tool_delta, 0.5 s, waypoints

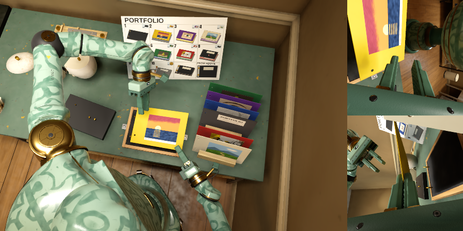R 13 1107 203, -53 6 85, 22 97 6, 1. L -116 1025 339, 0 70 -72, -45 -64 -62, 24. Base. Camera 2019, 0 96 29, 100 0 0

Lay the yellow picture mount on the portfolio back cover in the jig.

R497530520490493506499 L440484527527483524500 B500500500
